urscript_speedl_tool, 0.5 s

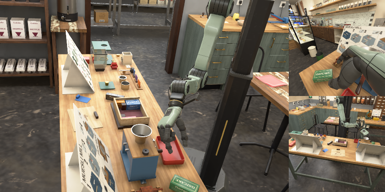R 217 734 878, 35 79 -51, -77 -7 -64, 45, tips 19 12 149, 19 100 150, 8 52 89, -13 48 79. Base. Camera 883, 5 50 86, 99 -11 0

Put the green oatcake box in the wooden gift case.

speedl(in_tool([0.063, 0.055, 0.101, 0.38, -0.17, -0.39]), a=5)
rq_move(156)
set_thumb([0.000, 0.000, 0.000])
set_index([0.000, 0.000, 0.000])
set_middle([0.000, 0.000, 0.000])
set_ring([0.000, 0.000, 0.000])
set_base([0.000, 0.000, 0.000])
